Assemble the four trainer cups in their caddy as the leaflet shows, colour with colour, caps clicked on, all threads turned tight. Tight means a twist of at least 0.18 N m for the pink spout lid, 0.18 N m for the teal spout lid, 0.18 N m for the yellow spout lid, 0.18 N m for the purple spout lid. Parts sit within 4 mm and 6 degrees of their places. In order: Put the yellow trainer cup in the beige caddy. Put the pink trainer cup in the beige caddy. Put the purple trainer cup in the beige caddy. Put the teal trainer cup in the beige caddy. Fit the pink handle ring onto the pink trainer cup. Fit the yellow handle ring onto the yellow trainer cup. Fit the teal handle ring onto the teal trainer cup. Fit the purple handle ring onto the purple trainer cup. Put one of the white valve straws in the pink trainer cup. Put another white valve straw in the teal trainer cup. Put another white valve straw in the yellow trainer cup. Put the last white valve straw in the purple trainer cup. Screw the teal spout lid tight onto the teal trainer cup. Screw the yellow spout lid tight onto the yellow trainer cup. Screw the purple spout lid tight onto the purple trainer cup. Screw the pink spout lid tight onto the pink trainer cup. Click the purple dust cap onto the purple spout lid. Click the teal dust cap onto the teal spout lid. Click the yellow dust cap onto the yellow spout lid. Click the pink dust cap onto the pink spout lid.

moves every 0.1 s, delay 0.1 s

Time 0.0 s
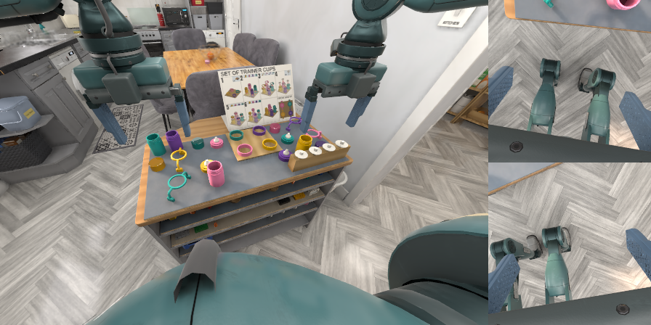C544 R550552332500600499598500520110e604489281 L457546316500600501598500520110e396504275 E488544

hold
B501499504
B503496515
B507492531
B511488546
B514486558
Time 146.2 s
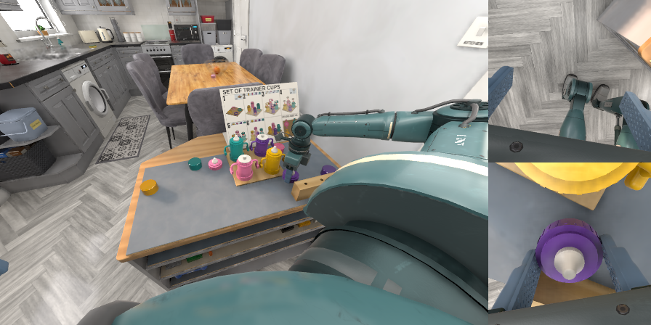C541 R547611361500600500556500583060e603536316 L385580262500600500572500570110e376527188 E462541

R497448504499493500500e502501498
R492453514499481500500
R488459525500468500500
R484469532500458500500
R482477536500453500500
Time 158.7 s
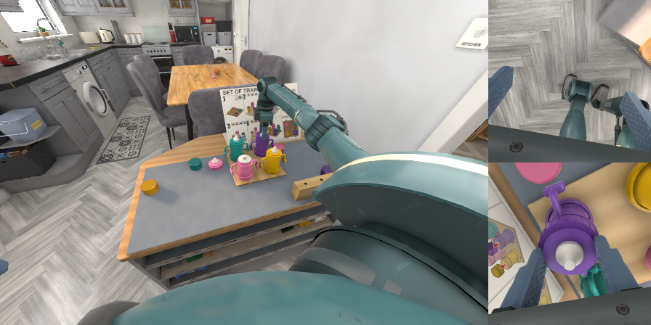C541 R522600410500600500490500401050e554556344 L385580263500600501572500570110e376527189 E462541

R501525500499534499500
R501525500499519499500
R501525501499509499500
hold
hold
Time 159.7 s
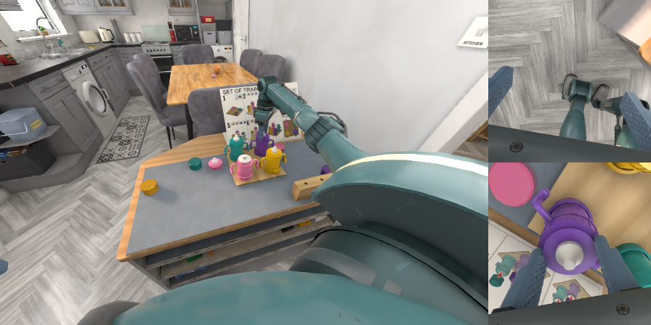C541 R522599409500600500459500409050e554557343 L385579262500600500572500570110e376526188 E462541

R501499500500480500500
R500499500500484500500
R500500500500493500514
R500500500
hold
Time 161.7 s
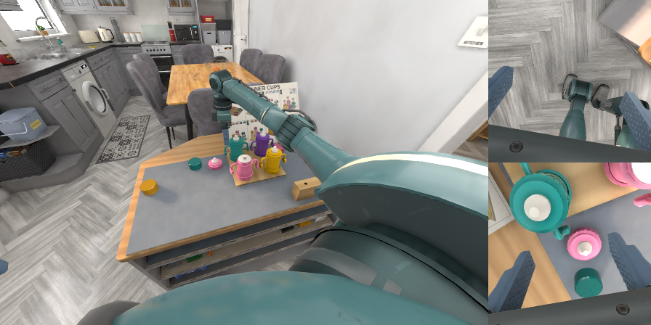C541 R478595391501600500518499402076e532557343 L385579262500600500572500570110e376527188 E462541

R468538487500492501500
R481538492500495500500
R491531497
R498518500
R500507500
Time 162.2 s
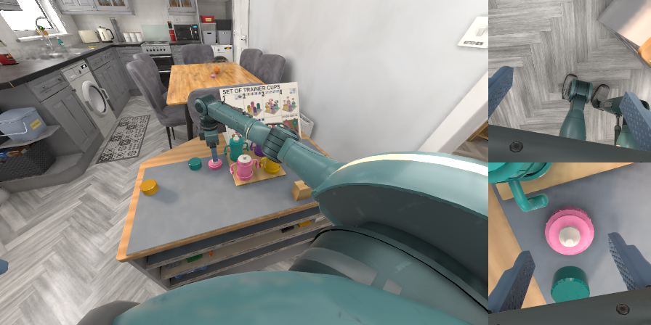C541 R469611388501600499526499403076e525563340 L385579262500600500572500570110e376527188 E462541

hold
hold
R500512500
R500523500
R500529500500499500500
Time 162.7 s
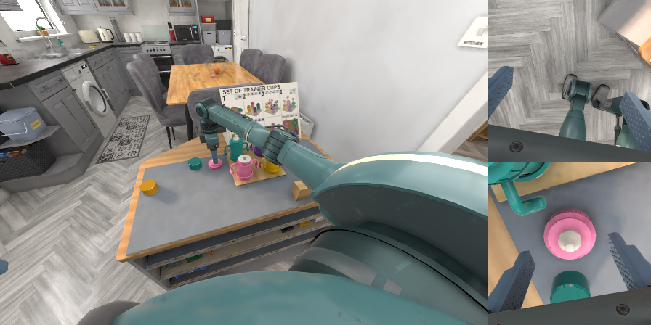C541 R469616388501600500526499403076e525565339 L385579262500600500572500570110e376527188 E462541

R500525500
R499517500
R499510500
hold
hold
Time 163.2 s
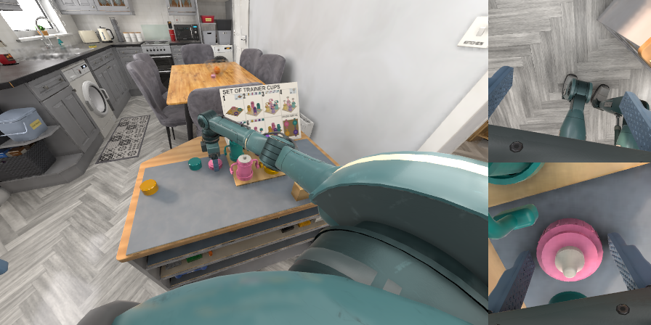C541 R468624387501600500527499404076e524568338 L385579262500600500572500570110e376527188 E462541

hold
R501500500500500500472
hold
hold
hold
hold
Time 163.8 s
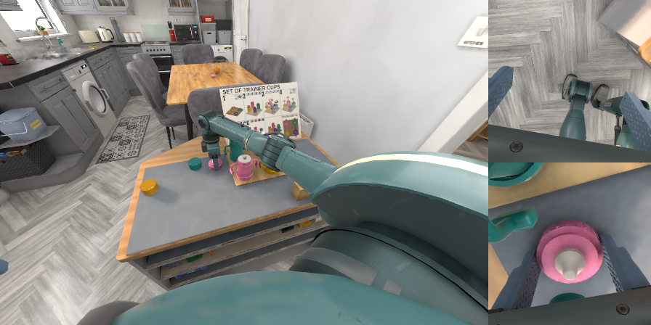C541 R469624388501600500527499404061e524568338 L385579262500600500572500570110e376527188 E462541

hold
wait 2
R500489500
R500477500500497500500e505489505
R503464498500485500500
R507460496500470500500
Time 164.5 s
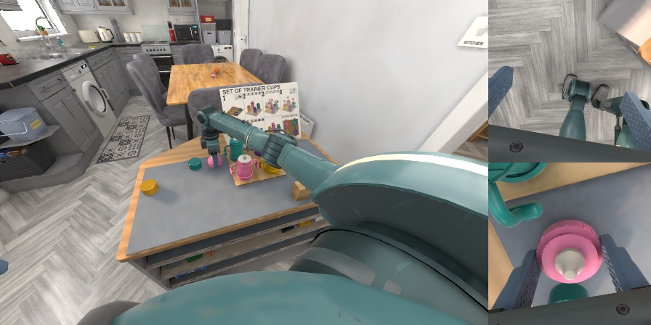C541 R469616387501600500535500406061e527565340 L385580262500600500572500570110e376527188 E462541

R510464495500458500500
R512472495500451500500
R512479494500449500500
R512483494500448500500
R512486494500448500500e518491504
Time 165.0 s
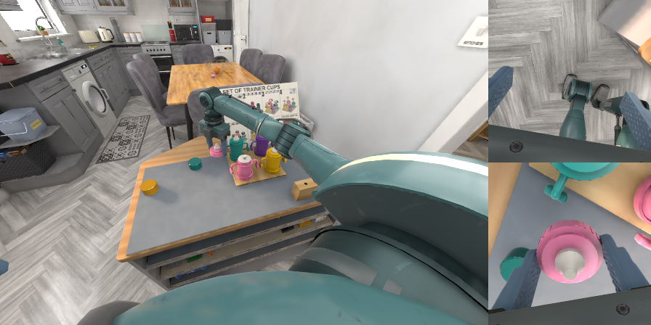C541 R475601384500600501593500464060e536560342 L385580262500600500572500570110e376527188 E462541

R512488494500448500500e517490504
R512489494500448500500
R511490493500448500500
R511491494500448500500
R511492494500449500500
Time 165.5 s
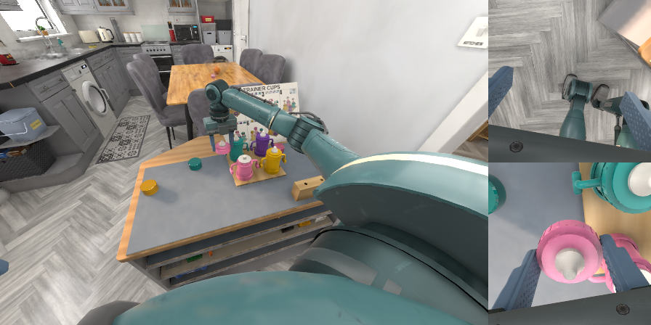C541 R481596381499600500584500554060e544557344 L385580262500600500572500570110e376527188 E462541

R512492494501449500500
R512493494501448500500
R512494494500448500500
R512495494500448500500e515493500
R512495494501448500500e515492500
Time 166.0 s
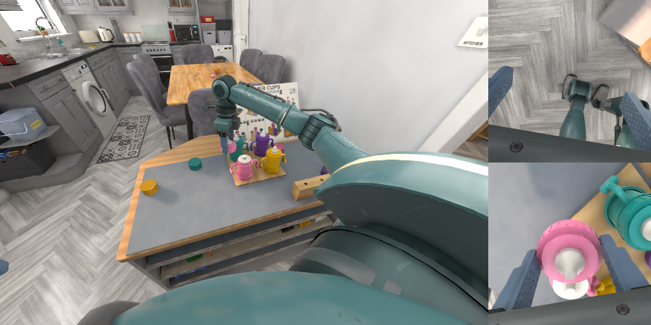C541 R487592378499600499508501600060e552554344 L385580262500600500572500570110e376527188 E462541

R511495494501448500500e514494499
R511496494500449500500e512495499
R512497494500449500500
R512497494501448500500
R512498494501448500500
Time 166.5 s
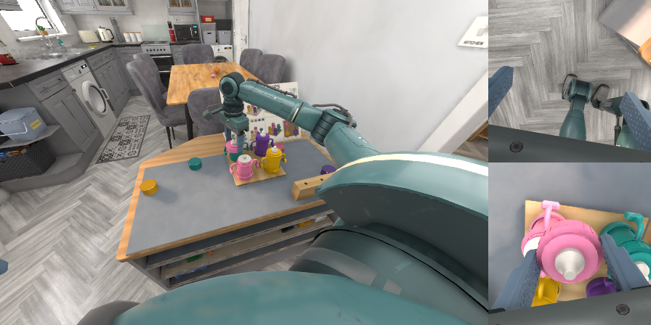C541 R492590375499600499431500573060e558552343 L385579262500600500572500570110e376527188 E462541

R512499494500448499500
R512500494500448499500
R512501494500448500500
R511502494500449500500
R511506494500452500500
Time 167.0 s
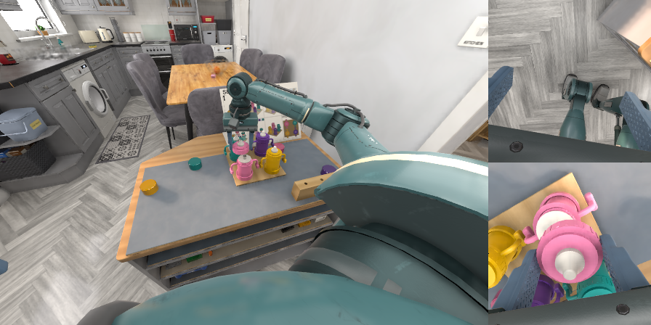C541 R499590372500600499401500488060e564551342 L385579262500600500572500570110e376527188 E462541

R510509495500458500500e513497496
R506507497500474500500
hold
R500500500500498500500
hold
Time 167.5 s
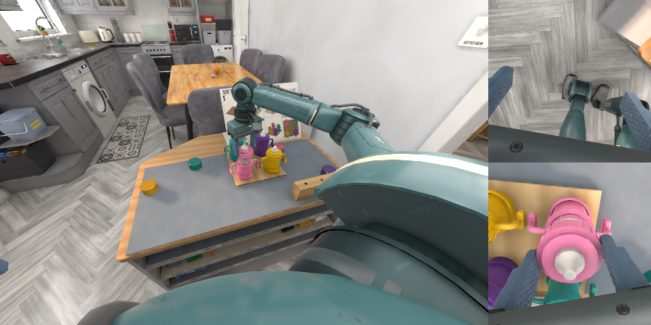C541 R502593370501600499418500442061e569550340 L385579262500600500572500570110e376527188 E462541

hold
R500510500
R500518499501500500500
R500519500
R500514500
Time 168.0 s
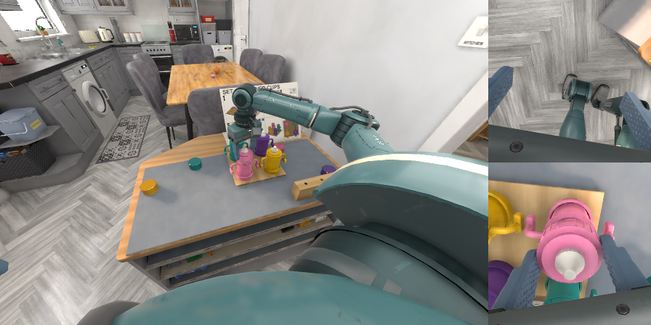C541 R502598370501600500419501442061e570552340 L385579262500600500572500570110e376527188 E462541

R500509500
R500506500
R500503500
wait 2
R500503500
R500506500500504500500
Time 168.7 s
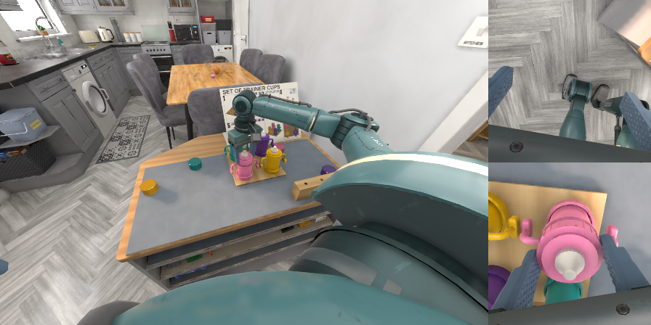C541 R502601370501600500419501442061e570553340 L385579262500600500572500570110e376527188 E462541

R500506500500523500500
R499506500500544500500
R499506500499555500500
R500506500499558500500
R500506500500558500500
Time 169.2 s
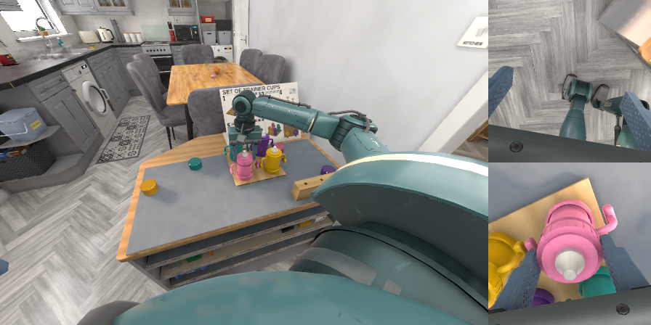C541 R502601371501600500400501510061e569554340 L385580262500600500572500570110e376527189 E462541

R500506500500558500500e501502499
R500506500499558500500e500501500
R500506501499559500500
R500506501499559500500
R500506500500558500500
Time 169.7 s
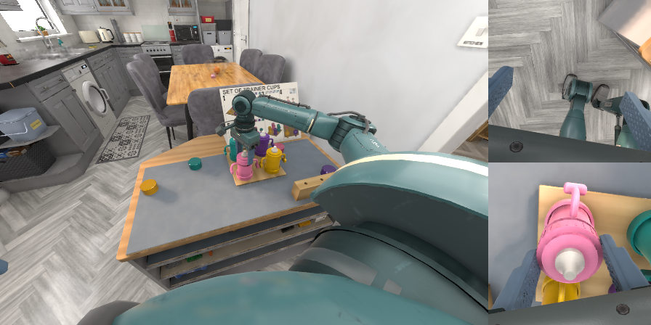C541 R501601371501600500458501591061e569555340 L385579262500600500572500570110e376527189 E462541

R500507500500558500500
R500507501500558500500
R501507501499558500500
R501507500500559500500e501502499
R501507500500559500500
